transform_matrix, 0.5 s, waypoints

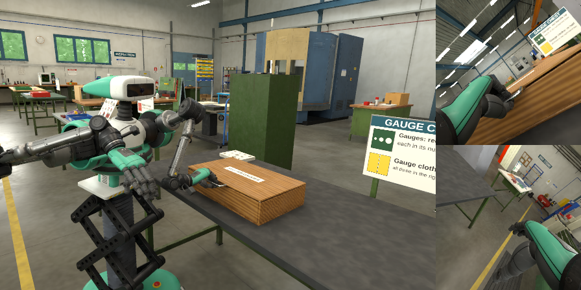R 442 -314 245, 17 -2 -98, 98 -9 17, 96, tips 15 -12 123, 21 106 124, 4 106 125, -13 107 121, -28 104 102. L 435 144 100, 29 68 -67, -26 -62 -74, 0, tips 15 -44 123, 20 -52 125, 4 -46 124, -12 -48 121, -27 -58 109. Base. Camera 978 -844 573, -46 85 -25, 88 48 3
right matrix: 0.088 0.981 0.172 0.442 0.996 -0.087 -0.017 -0.314 -0.001 0.173 -0.985 0.245; gripper: 0.096; thumb: 0.015 -0.012 0.123; index: 0.021 0.106 0.124; middle: 0.004 0.106 0.125; ring: -0.013 0.107 0.121; little: -0.028 0.104 0.102
left matrix: 0.922 -0.256 0.290 0.435 -0.387 -0.619 0.684 0.144 0.004 -0.743 -0.670 0.100; gripper: 0.000; thumb: 0.015 -0.044 0.123; index: 0.020 -0.052 0.125; middle: 0.004 -0.046 0.124; ring: -0.012 -0.048 0.121; little: -0.027 -0.058 0.109
base: 0.000 0.000 0.000

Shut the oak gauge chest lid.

right matrix: 0.088 0.981 0.173 0.442 0.996 -0.087 -0.016 -0.314 -0.001 0.174 -0.985 0.245; thumb: 0.015 -0.013 0.123; index: 0.021 0.106 0.125; middle: 0.004 0.105 0.125; ring: -0.012 0.107 0.121
left matrix: 0.923 -0.255 0.289 0.433 -0.386 -0.616 0.687 0.142 0.003 -0.745 -0.667 0.095; thumb: 0.019 -0.070 0.109; index: 0.020 -0.038 0.118; middle: 0.005 -0.042 0.121; ring: -0.012 -0.046 0.120; little: -0.027 -0.056 0.109
